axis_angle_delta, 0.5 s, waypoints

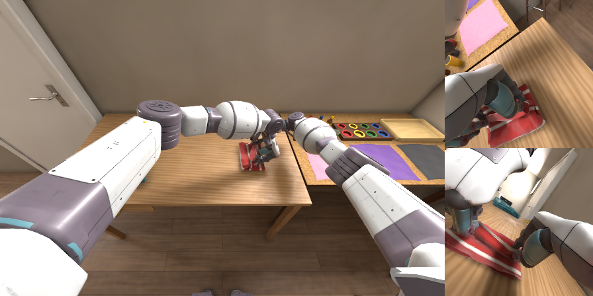R 771 -187 849, -1 50 -86, 3 86 50, 0, tips 22 42 152, 31 60 154, 6 59 154. L 627 -193 854, 0 50 -87, -3 87 50, 0, tips 21 -44 152, 31 -61 154, 6 -59 154. Base. Head 0 49. Camera 106 0 1546, 66 0 -75, 0 -100 0

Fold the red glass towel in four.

right position: 0.0 -0.9 -1.0; rotation: -0.69 -0.71 0.13 0.2; thumb: 0.2 2.6 -1.0; index: -0.3 -1.9 -0.9; middle: 0.1 -0.9 -0.4
left position: -0.5 -1.0 -1.0; rotation: -0.84 0.15 0.52 0.2; thumb: 0.4 -2.8 -1.1; index: -0.3 2.0 -1.0; middle: 0.1 0.7 -0.4
base: 0.0 0.0 0.0
